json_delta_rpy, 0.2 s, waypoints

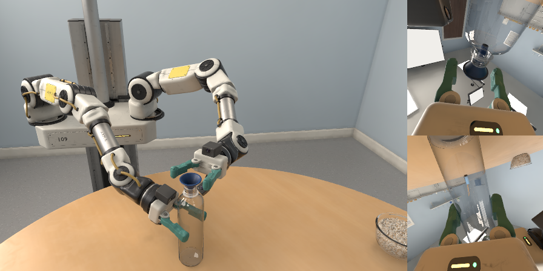R 654 274 101, 62 74 -26, -77 64 0, 56. L 647 274 219, 76 -64 11, 64 77 -1, 62. Camera 1138 210 549, -89 16 -43, 17 99 2

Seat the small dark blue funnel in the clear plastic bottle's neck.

{"right": {"position": {"x": -0.1, "y": 0.1, "z": -0.3}, "grip": 0.97}, "left": {"position": {"x": -20.3, "y": 17.6, "z": 3.7}}}
